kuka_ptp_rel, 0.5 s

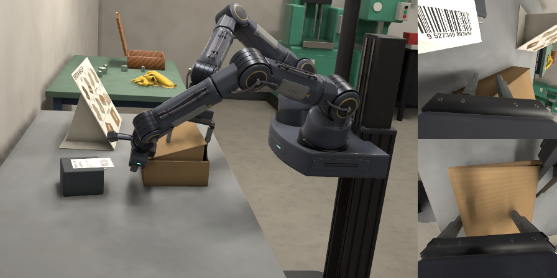R joints -23 63 23 81 -53 56 -22, 493 104 907, 17 1 -99, 98 4 17, 110. L joints 17 68 7 55 24 58 -31, 654 159 858, 14 -70 -70, -11 -71 70, 40. Torso joints 546. Base. Camera 661 1673 1392, -14 -95 -28, -99 13 8

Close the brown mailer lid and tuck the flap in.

R: PTP_REL {A1 0.54, A2 1.16, A3 0.69, A4 -1.82, A5 1.58, A6 1.78, A7 -1.42}
R: GRIP(109.7)
L: PTP_REL {A1 0.73, A2 -2.73, A3 -0.37, A4 0.07, A5 -1.08, A6 2.07, A7 -0.98}
